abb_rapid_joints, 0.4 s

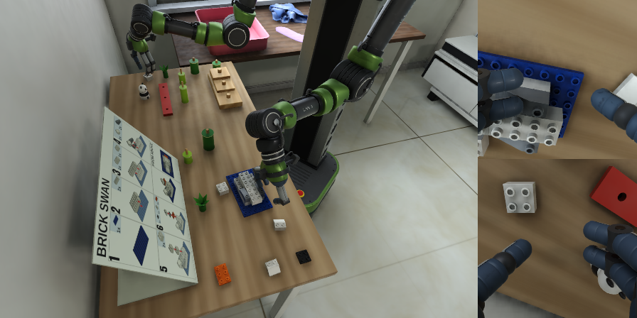R joints 46 13 93 -28 -76 -136, 402 -622 833, 0 0 -100, 1 100 0, 43, tips 0 -31 145, 12 30 147, -12 30 147. L joints -16 17 80 -39 -90 -100, 582 145 792, 1 0 -100, 40 92 0, 52, tips 0 35 132, 12 -34 133, -12 -34 131. Torso joints 616. Base. Camera 995 326 1464, -53 -38 -76, -61 80 2
T_ROB_R: MoveAbsJ [45.7,12.8,92.8,-27.8,-76.4,-135.5], vmax, fine, tool0;
T_ROB_R: g_MoveTo 43.4;
T_ROB_R: Set_thumb [0.0,-30.7,145.2];
T_ROB_R: Set_index [11.5,30.0,146.7];
T_ROB_R: Set_middle [-11.5,29.6,146.7];
T_ROB_L: MoveAbsJ [-16.3,17.1,80.0,-39.4,-90.3,-99.9], vmax, fine, tool0;
T_ROB_L: g_MoveTo 51.7;
T_ROB_L: Set_thumb [0.0,35.1,132.0];
T_ROB_L: Set_index [11.5,-33.7,133.4];
T_ROB_L: Set_middle [-11.5,-33.7,131.1];
Set_torso [616.4];
Set_base [0.0,0.0,0.0];

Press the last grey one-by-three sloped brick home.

T_ROB_R: MoveAbsJ [45.5,12.9,92.8,-28.0,-76.5,-135.4], vmax, fine, tool0;
T_ROB_R: g_MoveTo 43.6;
T_ROB_R: Set_thumb [0.0,-30.9,145.2];
T_ROB_R: Set_middle [-11.5,29.8,146.7];
T_ROB_L: MoveAbsJ [-16.4,17.3,78.1,-39.7,-89.5,-99.4], vmax, fine, tool0;
T_ROB_L: g_MoveTo 52.7;
T_ROB_L: Set_thumb [0.0,35.2,131.8];
T_ROB_L: Set_index [11.5,-33.5,132.9];
T_ROB_L: Set_middle [-11.5,-35.4,135.5];
Set_base [0.0,-0.1,0.0];
